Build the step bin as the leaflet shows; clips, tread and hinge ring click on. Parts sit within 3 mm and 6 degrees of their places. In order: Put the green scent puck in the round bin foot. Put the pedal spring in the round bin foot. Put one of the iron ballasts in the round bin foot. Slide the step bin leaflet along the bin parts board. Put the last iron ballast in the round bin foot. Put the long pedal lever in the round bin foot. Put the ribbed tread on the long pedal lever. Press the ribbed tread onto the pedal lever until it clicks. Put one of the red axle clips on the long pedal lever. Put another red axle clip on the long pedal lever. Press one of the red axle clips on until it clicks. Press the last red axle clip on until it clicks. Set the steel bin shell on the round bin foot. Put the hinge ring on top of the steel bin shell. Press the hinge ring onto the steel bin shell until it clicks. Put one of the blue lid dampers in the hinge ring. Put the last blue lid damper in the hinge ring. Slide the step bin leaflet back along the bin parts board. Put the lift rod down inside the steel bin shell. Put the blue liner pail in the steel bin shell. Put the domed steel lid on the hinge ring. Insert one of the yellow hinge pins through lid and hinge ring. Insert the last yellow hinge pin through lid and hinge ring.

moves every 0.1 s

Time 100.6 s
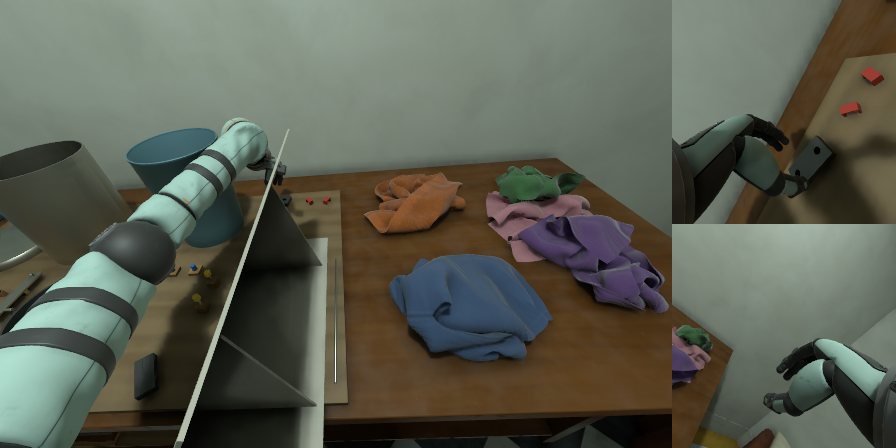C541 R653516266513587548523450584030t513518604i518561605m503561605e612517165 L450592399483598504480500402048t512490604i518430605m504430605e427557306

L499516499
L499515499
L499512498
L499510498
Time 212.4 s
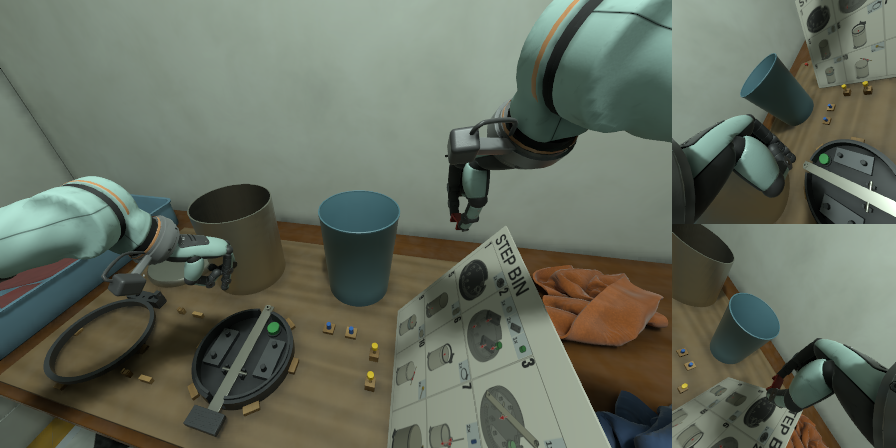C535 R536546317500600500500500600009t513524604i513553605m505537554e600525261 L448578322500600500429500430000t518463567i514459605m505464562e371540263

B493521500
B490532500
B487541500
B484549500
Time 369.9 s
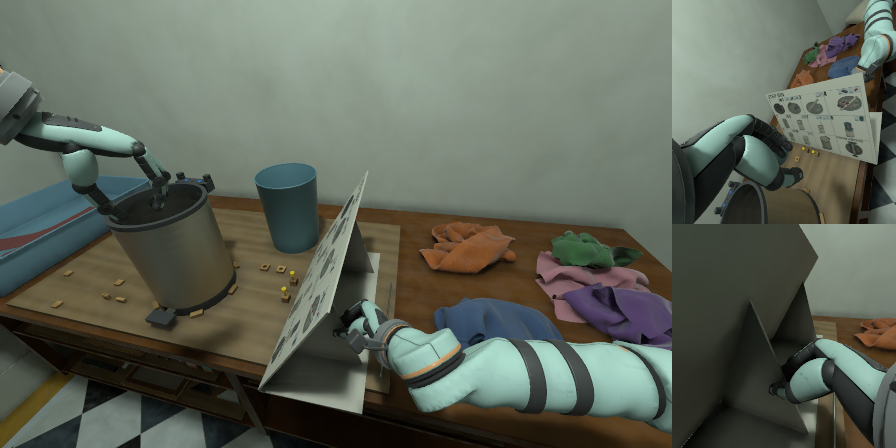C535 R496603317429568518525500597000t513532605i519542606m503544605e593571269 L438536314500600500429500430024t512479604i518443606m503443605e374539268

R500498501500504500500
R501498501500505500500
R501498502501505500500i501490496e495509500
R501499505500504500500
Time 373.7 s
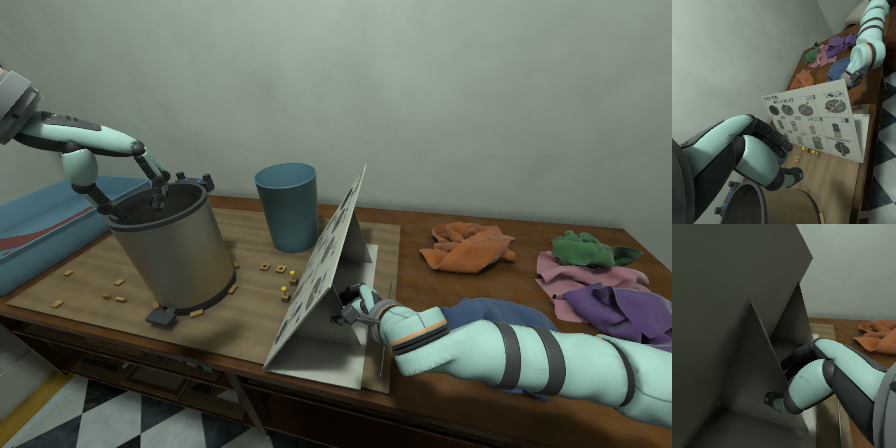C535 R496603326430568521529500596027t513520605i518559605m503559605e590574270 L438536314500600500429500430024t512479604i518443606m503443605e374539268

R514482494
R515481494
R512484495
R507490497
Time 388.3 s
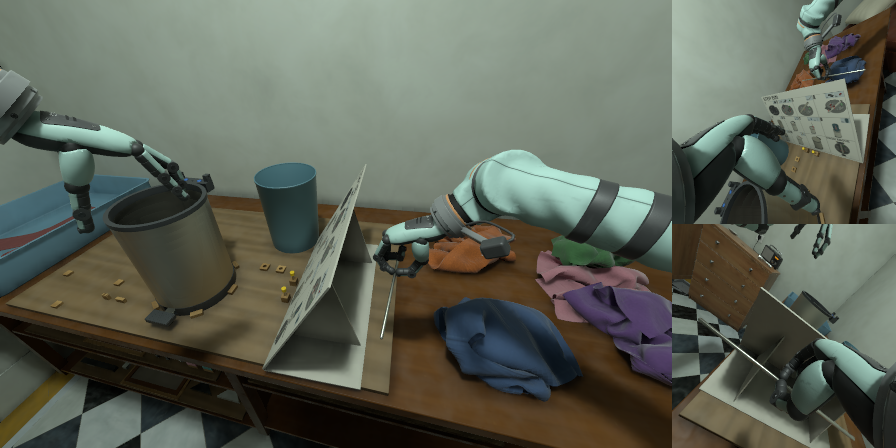C535 R519575322481598489408486536000t514532590i516544592m506538552e598544268 L438536314500600500429500430080t513511603i520411604m505411605e374539268

R495454475494504507500e509479490
R496454475494504507500e509477488
R496454475493505508500
R496455475492506509500
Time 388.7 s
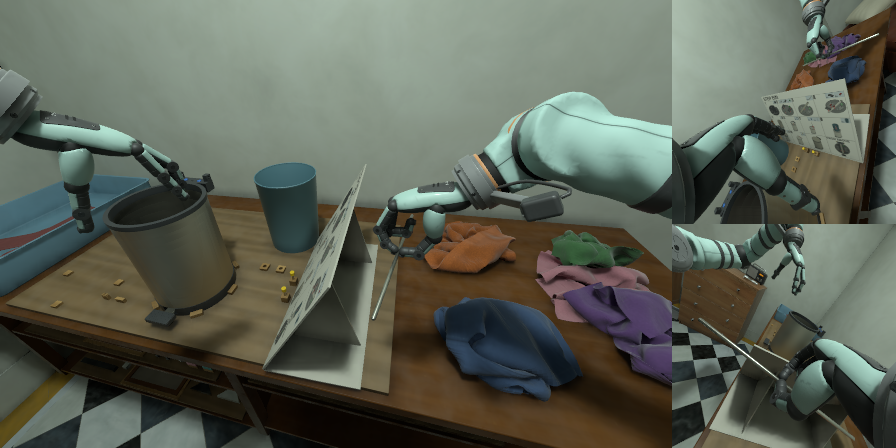C535 R516555311469593482413479545000t514532590i516544592m506538552e603533262 L438536314500600500429500430080t513511603i520411604m505411605e374539268

R497459478492506510500e508495491
R498465481492506510500e508504494
R499474485493506508500e506508497
R500482490494504506500e504505498
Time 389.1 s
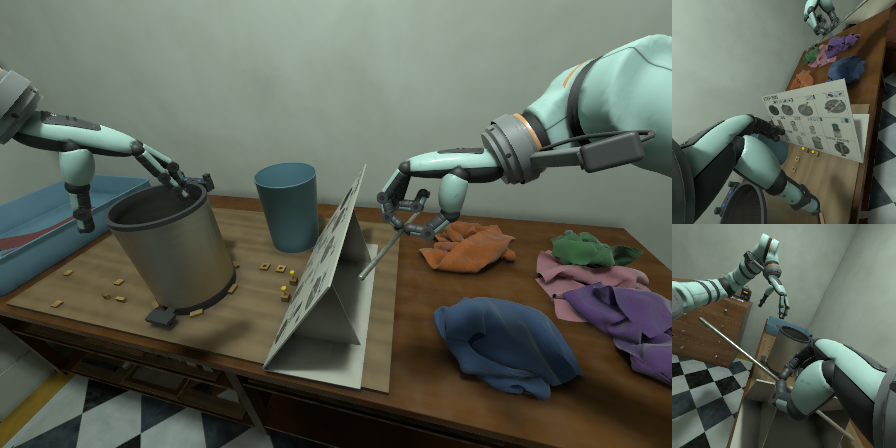C535 R514542304456587477420474554000t514532590i516544592m506538552e606533259 L438536314500600500429500430080t513511603i520411604m505411605e374539268

R500489494497502504500
hold
hold
hold
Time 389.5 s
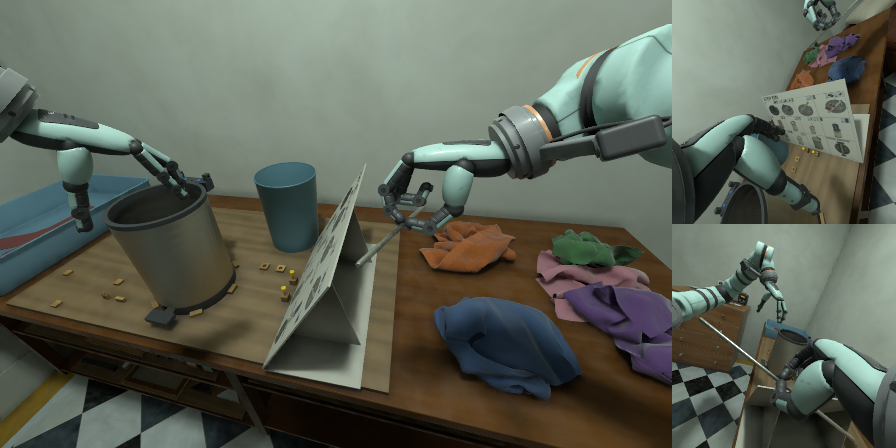C535 R514539302453585475422473557000t514532590i516544592m506538552e607532258 L438536314500600500429500430080t513511603i520411604m505411605e374539268

hold
hold
R501499499
R501500499
hold
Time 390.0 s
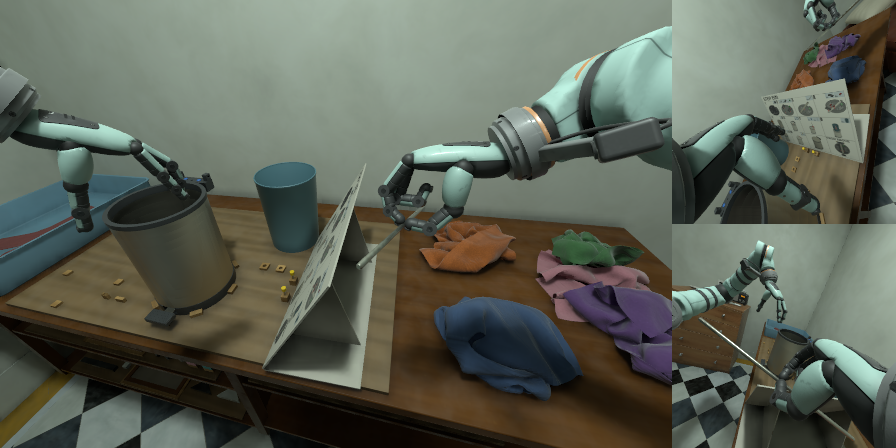C535 R514540303453585475422473557000t514532590i516544592m506538552e607533258 L438536314500600500429500430080t513511603i520411604m505411605e374539268

hold
hold
B500501500
B500506499
B500513497
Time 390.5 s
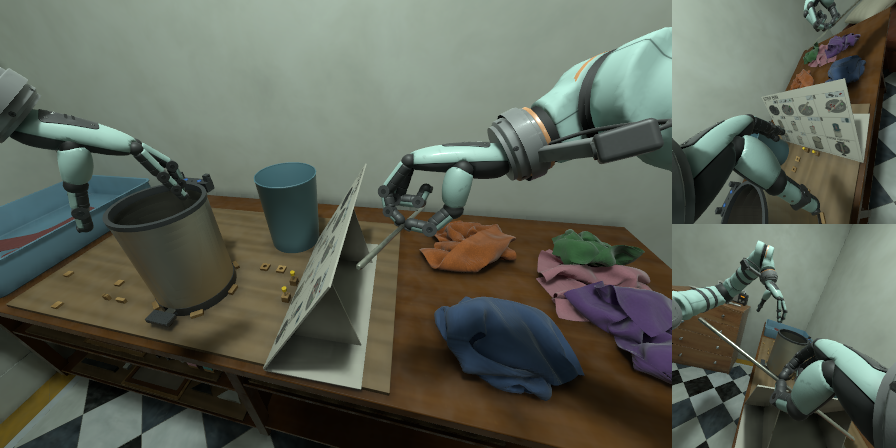C535 R514540303453584475422473557000t514532590i516544592m506538552e607533258 L438535314499600500429500430080t513511603i520411604m505411605e374539268

B500519496
B500525495
B499532493
B499538492
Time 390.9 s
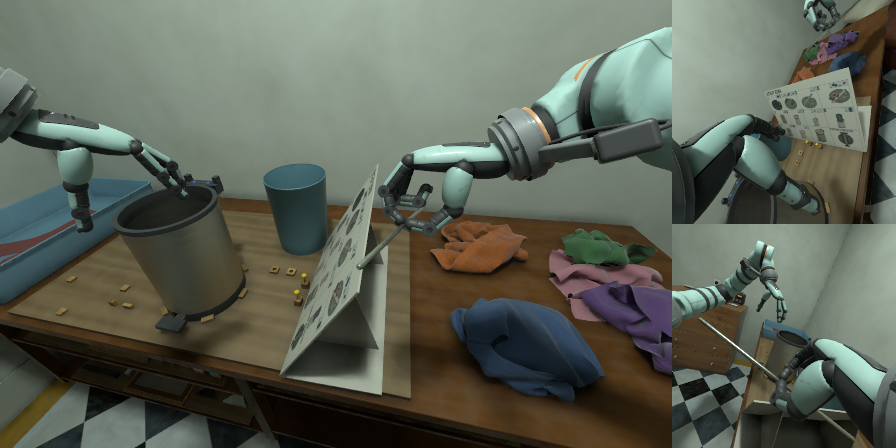C535 R514540303453585475422473557000t514532590i516544592m506538552e608533258 L438535314499600500429500430080t513511603i520411604m505411605e375539267

B500543491
B500548490
B499552489
B499557488
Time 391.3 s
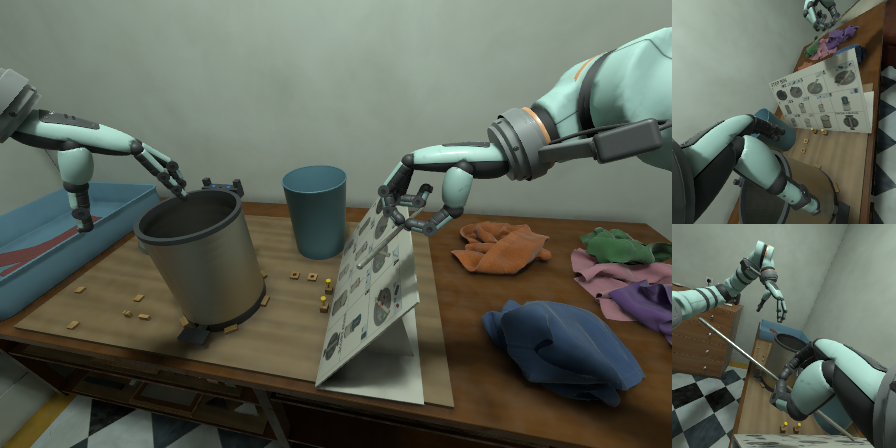C535 R514540303453585475422473557000t514532590i516544592m506538552e609533258 L438536314499600500429500430080t513511603i520411604m505411605e376539267

B500560487
B500563486
B500566486
B500569486
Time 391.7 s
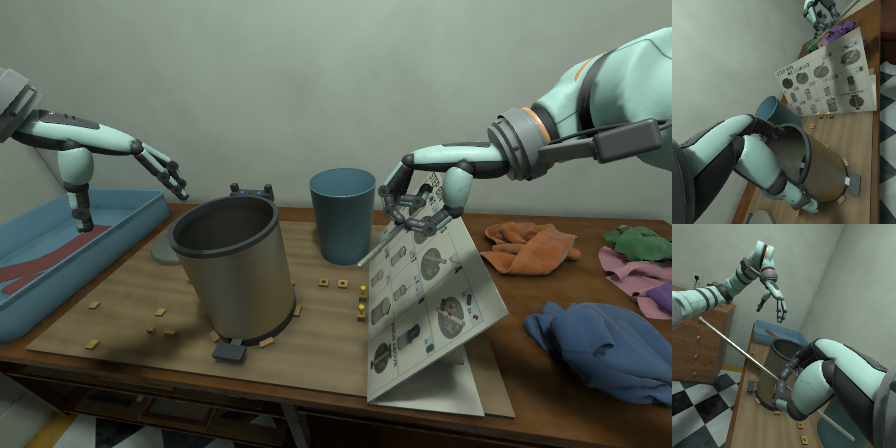C535 R514540303453585475422473557000t514532590i516544592m506538552e610533258 L438536314499600500429500430080t513511603i520411604m505411605e377539267

B500570486
B499571485
B499571485
B500571485
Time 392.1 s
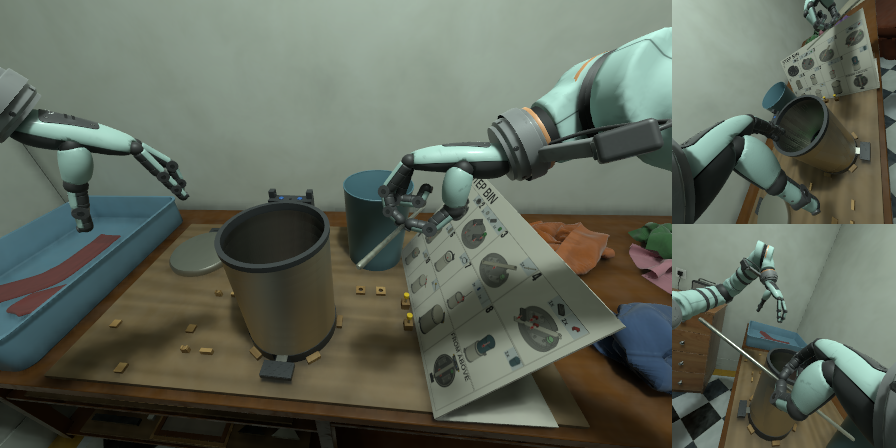C535 R514540303453585475422473557000t514532590i516544592m506538552e607533258 L438536314500600500429500430080t513511603i520411604m505411605e374539268

B500570485
R501499500 B500568485
B500566486
B500563487
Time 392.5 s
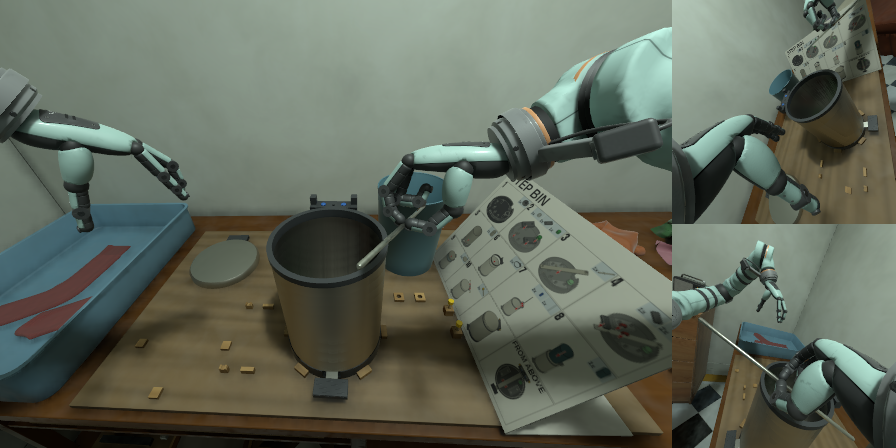C535 R514540303453585475422473557000t514532590i516544592m506538552e611533257 L438536314500600500429500430080t513511603i520411604m505411605e378539266

B499560487
B499557488
B500553489
B500547490
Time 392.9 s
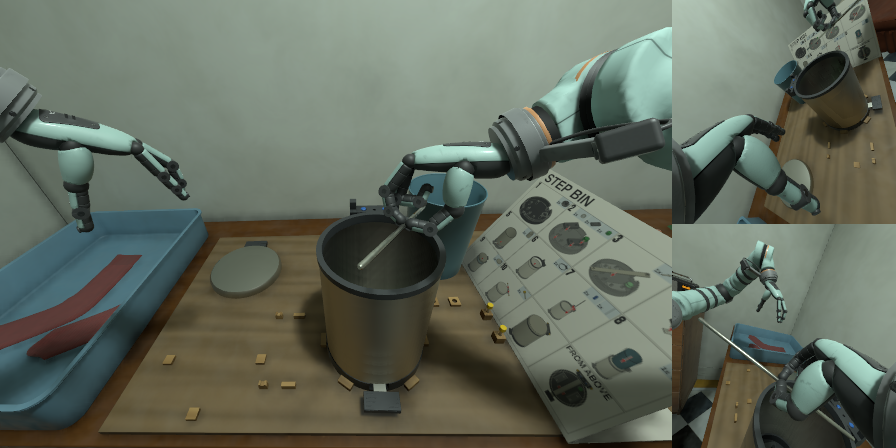C535 R514540303453585475422473557000t514532590i516544592m506538552e610533258 L438536314500600500429500430080t513511603i520411604m505411605e377539267

B500542491
B500537492
B499531493
B499525495
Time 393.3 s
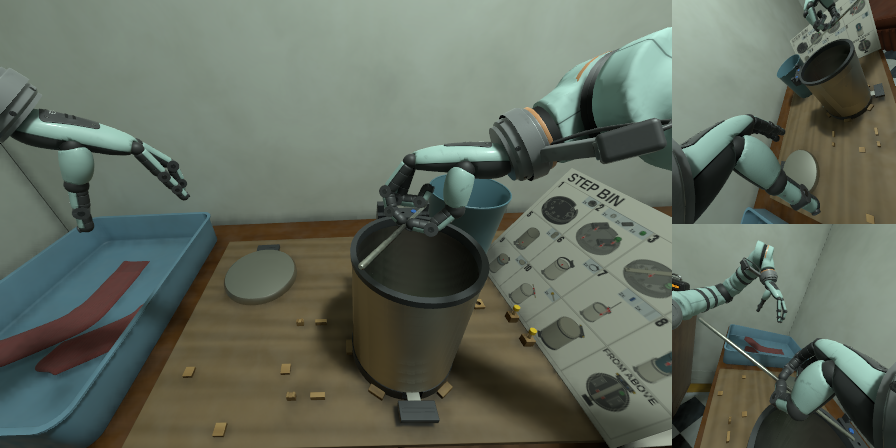C535 R514540303453585475422473557000t514532590i516544592m506538552e609533257 L438536314500600500429500430080t513511603i520411604m505411605e376538267

B500519497
B500512498
B500506498
hold
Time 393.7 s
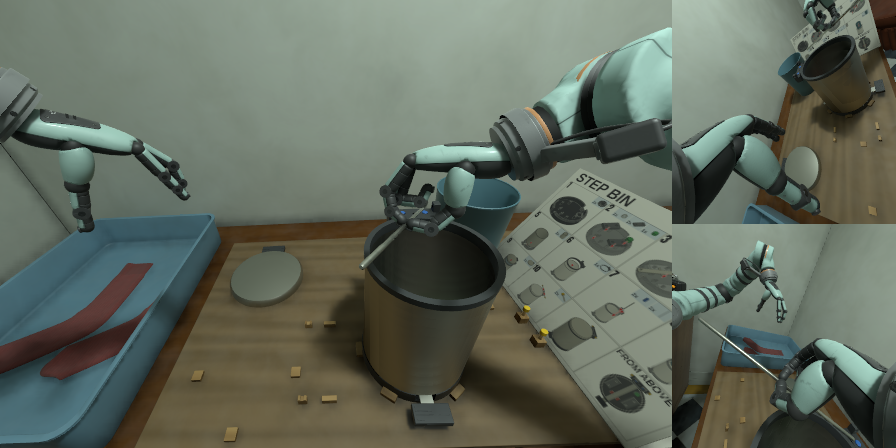C535 R514540303453585475422473557000t514532590i516544592m506538552e608533257 L438536314500600500429500430080t513511603i520411604m505411605e375538268

hold
hold
hold
hold
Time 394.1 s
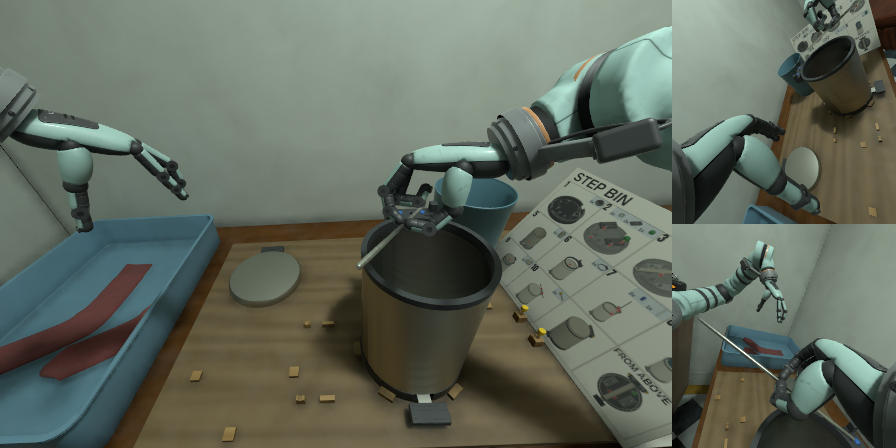C535 R514540303453585475422473557000t514532590i516544592m506538552e607533258 L438536314500600500429500430080t513511603i520411604m505411605e374539268

hold
hold
hold
R501500499 L501500498
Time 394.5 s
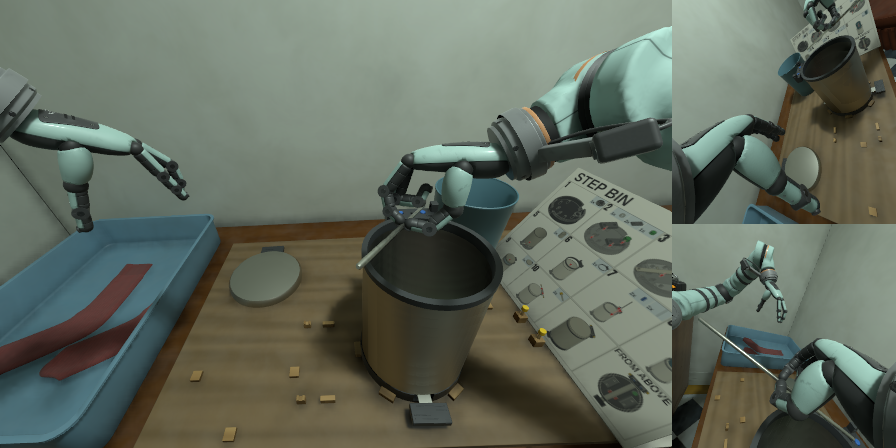C535 R514540303453585475422473557000t514532590i516544592m506538552e607533258 L438536314499600500429500430080t513511603i520411604m505411605e374539268

R501507500e499520508 L501506500e499501495
R501516501499500500500e499539515 L501515501499500500500e499508495
R502522501e500545516 L501523501e500520502
R501524501e501540513 L501524501e500526505
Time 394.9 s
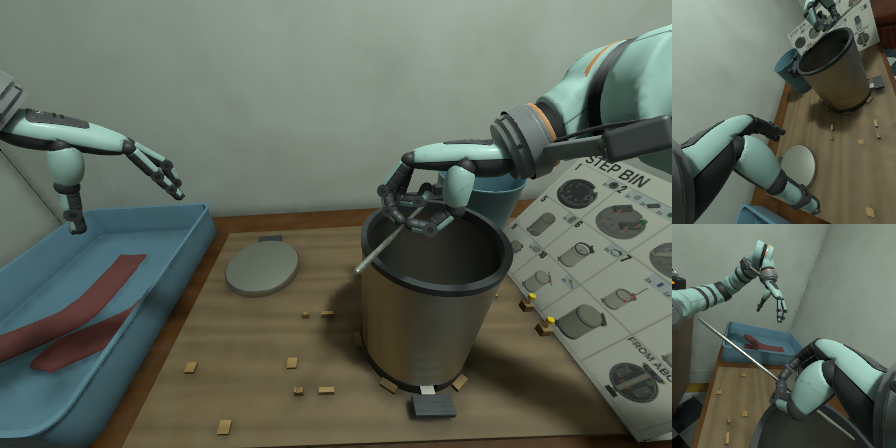C536 R513540300453584474422474557000t514532590i516544592m506538552e606539260 L437536311500600499429499430080t513511603i520411604m505411605e373537264

R500520499e501533511 L501520499e501525506
R500516497e501529511 L500516497e502523507
R500515496e501528511 L500515495e502523507
R500512496e501525511 L500512495e502521507
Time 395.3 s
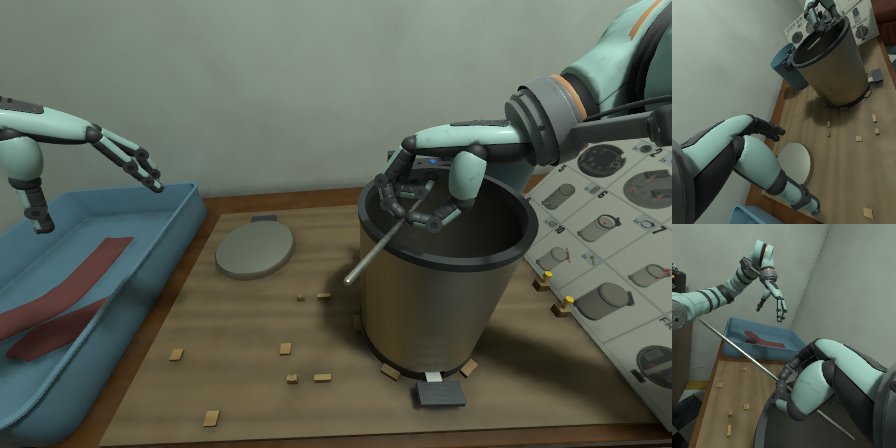C540 R511537293453584474422474557000t514532590i516544592m506538552e605539257 L435532303500600499429499429080t513511603i520411604m505411605e371535259

R500504495501500500500e500517510 L500505496501500500500e503513505
R500497496 L500498496
L500496496
hold
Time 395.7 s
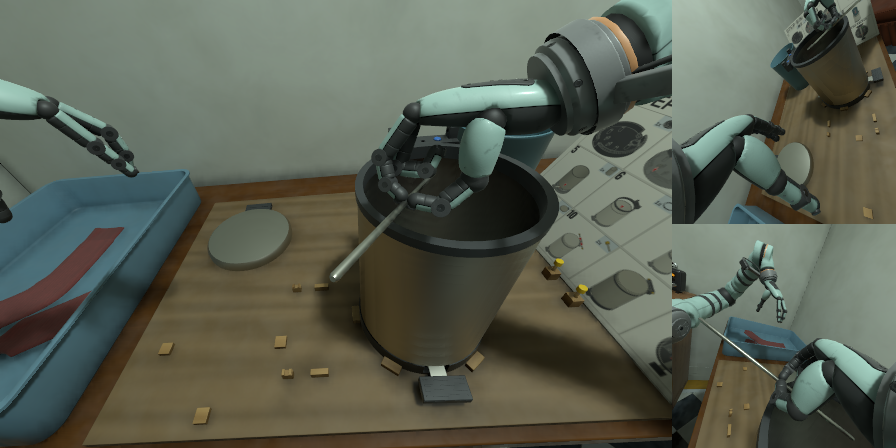C541 R510531289453585475422473556000t514532590i516544592m506538552e604537256 L434527299500600501429500429080t513511603i520411604m505411605e371534256

hold
hold
hold
Le501504506
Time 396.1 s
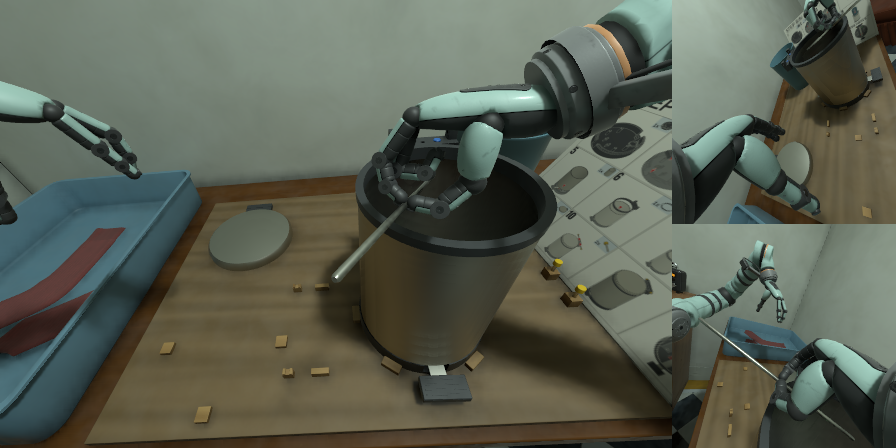C541 R510532289453585475422473556000t514532590i516544592m506538552e604538257 L434528300500600500429500429080t513511603i520411604m505411605e371534257

Le502507510
R501499498 Le503506510
R502497501499501502500 L502503502500499499500t500491501i500504501m500504500
R506490509495504506500 L508511511499497497500t500485501i500510501m500510500e502512510
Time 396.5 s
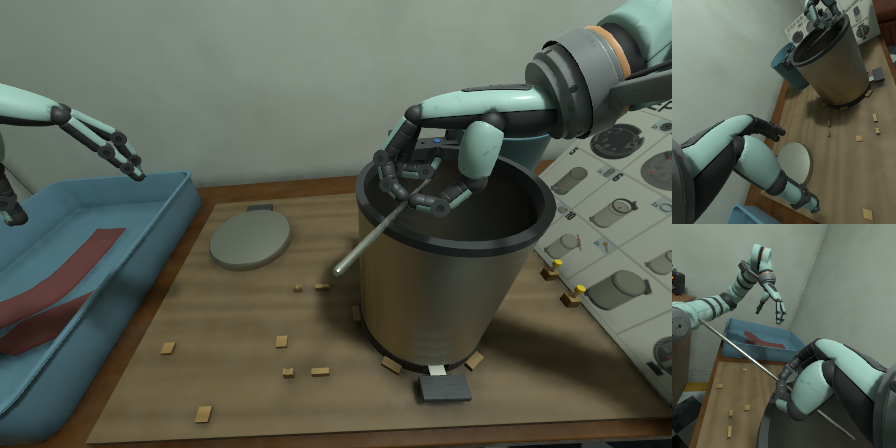C541 R510531290451583474423473558000t514532590i516544592m506538552e604538257 L434530301501600500430501428080t513506604i520414605m505412605e372537261

R509485515492506509500 L514520518499496495500t500484501i500512501m500512500e502516511
R510483518491508511500 L521528521500496494500t499487500i500511500m500512500e503519512
R509482519490509513500 L529529521500496494500t499487500i500510500m500512500e505513514
R510482520489508513500 L538520521500495494500t500486500i500510500m500512500e509499517
